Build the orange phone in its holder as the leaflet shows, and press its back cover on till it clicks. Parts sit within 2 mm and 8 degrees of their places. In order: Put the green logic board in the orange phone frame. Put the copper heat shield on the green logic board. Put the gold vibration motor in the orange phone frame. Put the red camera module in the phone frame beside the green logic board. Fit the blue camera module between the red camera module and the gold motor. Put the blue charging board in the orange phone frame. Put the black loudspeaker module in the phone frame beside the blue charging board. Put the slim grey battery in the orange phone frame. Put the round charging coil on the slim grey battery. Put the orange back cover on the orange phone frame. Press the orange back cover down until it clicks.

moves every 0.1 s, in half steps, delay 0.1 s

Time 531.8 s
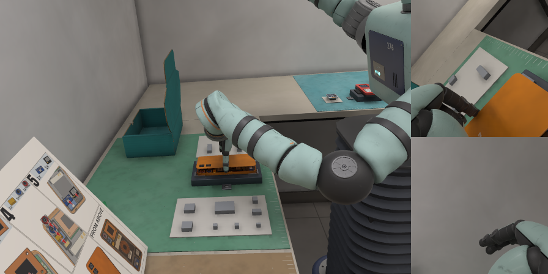C525 R519507472457552426410483540080t513490603i518589604m503590605e574501566 L503609443500600501495501400046t513499604i513419606m505462553e552580371

hold
L503496500
hold
L503498500503500500500
L503498497507498502500
L503498495510498502500
L503498495508500501500
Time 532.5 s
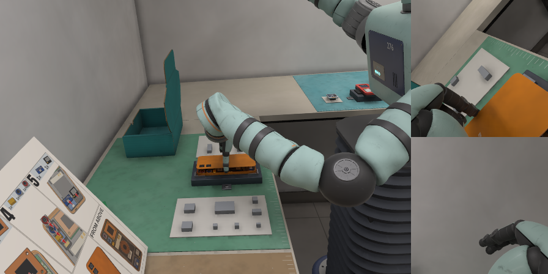C525 R519507472457552426410483540080t513490603i518589604m503590605e574501566 L503609443499600505496504400046t513499604i513419606m505462553e553581370

L502498499506500501500
L502500499
hold
hold
hold
L503498500t500496501i500505501
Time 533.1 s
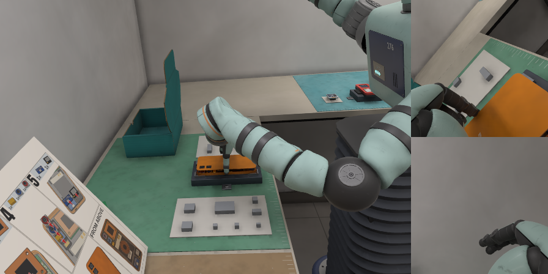C525 R519507472457552426410483540080t513490603i518589604m503590605e574501566 L503609442499600508496508400046t513500604i513420606m505462553e554582369

L503500500t501500500i500499500
Lt500501500
L501498502t500501500i500498500
L501498502t500501500i500498499
Lt500502500
